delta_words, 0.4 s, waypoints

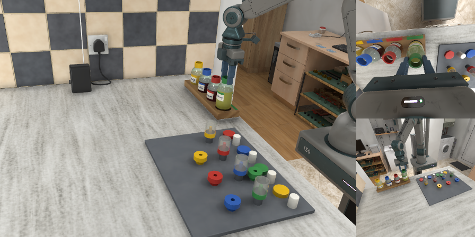R 203 451 1161, -1 100 0, 35 1 -94, 36. Camera 603, 3 47 88, 100 -6 0

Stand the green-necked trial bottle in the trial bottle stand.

R down 27 tipaway 0 close 10
